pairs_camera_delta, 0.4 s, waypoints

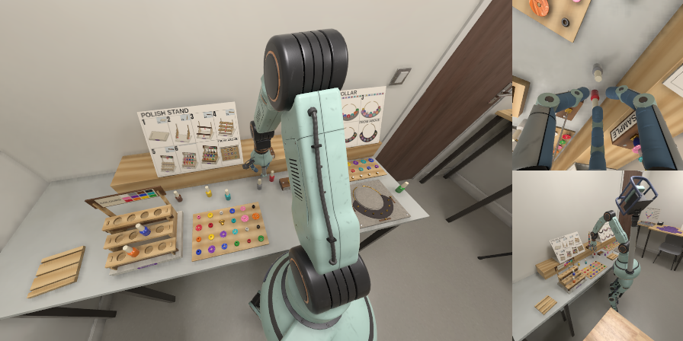R 24 2 813, 1 59 81, -24 -78 58, 29, tips 0 -23 146, 20 11 147, -20 11 147. Base. Head -43 49. Camera 1557, 0 -66 -75

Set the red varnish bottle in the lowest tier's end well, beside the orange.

position x=+61 y=-18 z=+66 rotation rx=+1.9 ry=+0.8 rz=-0.8 grip=+1 thumb thumb_x=+0 thumb_y=+0 thumb_z=+0 index index_x=+0 index_y=+0 index_z=+0 middle middle_x=+0 middle_y=+0 middle_z=+0 | base forward=+0 left=+0 turn_left=+0.0 | head pan=+0.1 tilt=+0.0
